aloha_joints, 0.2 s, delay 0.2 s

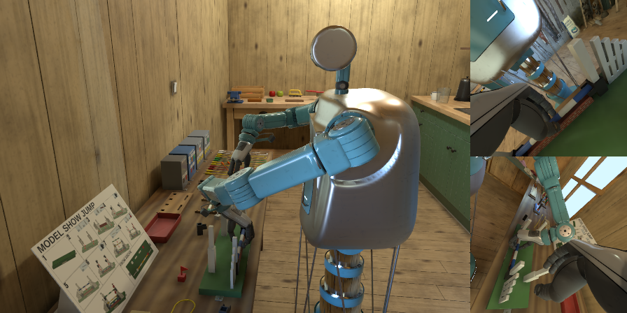R joints 48 67 -53 131 76 -57 -5, 370 -189 240, 2 2 -100, 47 88 2, 34, tips 16 22 124, 21 71 125, 4 71 125. L joints 65 -4 -94 53 98 -92 -124, 351 -13 64, 0 0 -100, 100 -3 0, 12, tips 16 -33 124, 22 -60 126, 4 -59 125. Torso joints 364. Base. Camera 208 1074 725, 14 -94 -30, -99 -14 -1
[1.142, -0.076, -1.633, 0.931, 1.709, -1.603, -2.165, 0.12, 0.016, -0.033, 0.124, 0.022, -0.060, 0.126, 0.004, -0.059, 0.125, 0.834, 1.174, -0.918, 2.285, 1.324, -0.998, -0.094, 0.35, 0.016, 0.022, 0.124, 0.021, 0.071, 0.125, 0.004, 0.071, 0.125, 0.364, 0.000, 0.000, 0.000]

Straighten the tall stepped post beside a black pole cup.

[1.173, -0.043, -1.608, 1.021, 1.723, -1.630, -2.105, 0.27, 0.016, -0.027, 0.124, 0.022, -0.067, 0.126, 0.004, -0.067, 0.125, 0.834, 1.175, -0.918, 2.284, 1.326, -0.998, -0.099, 0.36, 0.016, 0.021, 0.124, 0.021, 0.070, 0.125, 0.004, 0.071, 0.125, 0.364, 0.000, 0.000, 0.000]
